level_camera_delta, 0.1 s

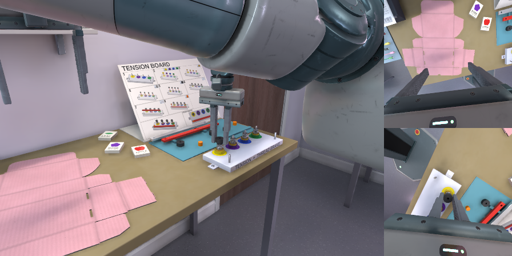R 90 317 743, 0 100 0, -91 0 42, 28. L -293 109 501, 0 100 0, 80 0 60, 128. Base. Camera 380, 0 35 94, 100 0 0

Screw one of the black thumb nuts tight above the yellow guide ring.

R500500501500500500515 L500500500500500500500 B500500500
